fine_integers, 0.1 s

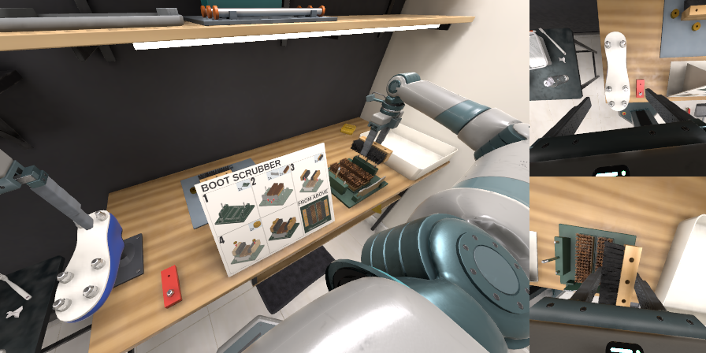R 385 -784 141, 0 0 -100, -6 -100 0, 68. L 469 200 290, 0 0 -100, 0 -100 0, 128. Base. Camera 122 -49 588, 60 -41 -69, -57 -83 0
38501,-78380,14122,-31386,941,-37,6837,46909,20022,28954,-31398,-3,30,12800,0,0,0

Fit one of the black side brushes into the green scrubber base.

38519,-78421,13568,-31393,937,-31,5836,46897,20019,28961,-31402,-3,15,12800,-16,-10,-1
